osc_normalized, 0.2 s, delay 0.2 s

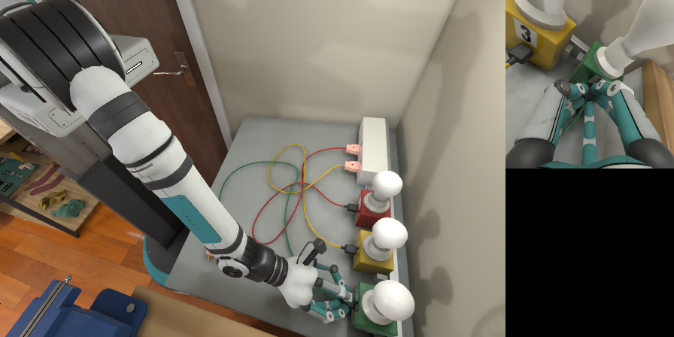R 797 -68 49, 84 18 -51, 4 -96 -27, 21, tips 0 -18 147, 16 -5 147, 11 15 147, -12 15 146, -18 -4 147. Camera 743 -192 633, -40 48 -78, 86 48 -15

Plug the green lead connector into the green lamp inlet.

[-0.027, -0.006, -0.003, 0.000, 0.000, -0.001, 0.62, 0.000, -0.014, 0.000, 0.013, -0.009, 0.000, 0.008, 0.009, -0.001, -0.009, 0.015, -0.002, -0.016, -0.007, 0.001]
